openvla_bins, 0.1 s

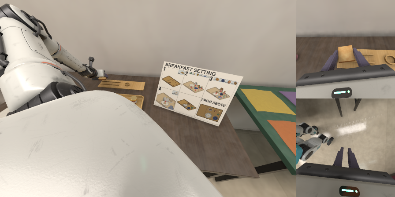R 406 444 68, 0 70 71, 88 34 -33, 18. L -382 -185 829, -7 -9 99, 100 -6 6, 63. Base. Head 54 46. Camera 1368, 0 -70 -72

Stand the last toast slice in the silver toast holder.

128 128 128 128 128 128 36 130 130 123 120 129 129 123 128 128 128 128 128
